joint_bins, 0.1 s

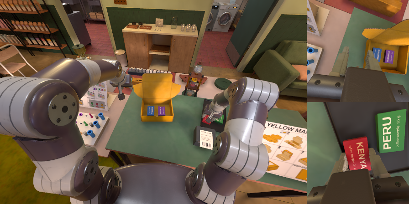R joints 25 21 29 95 -1 22 4, 450 -370 29, 18 -9 -98, -45 -89 0, 49. L joints -6 6 1 110 -3 30 7, 506 149 256, 53 -3 -85, -3 -100 1, 40. Torso joints 578. Base. Head 0 49. Camera 20 -1 679, 66 0 -75, 0 -100 0

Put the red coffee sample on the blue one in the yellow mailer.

121 125 123 127 119 142 140 128 128 128 128 128 128 128 128 109 128 128 128 128 128 128
